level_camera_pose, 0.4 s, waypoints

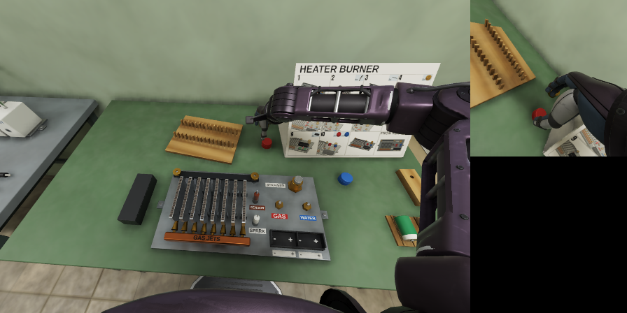R 82 427 424, -3 100 1, -13 -1 99, 53, tips 13 7 104, 19 72 105, 5 72 105, -9 34 56, -18 33 50. Base. Camera 533, 0 81 59, 100 0 0
R521607356497600501487499599053t500500500i500500500m500500500r500500500l500500500 B500500500

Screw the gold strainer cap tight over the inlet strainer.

R521613375499600501523500597053i501500500m499501500r500501500
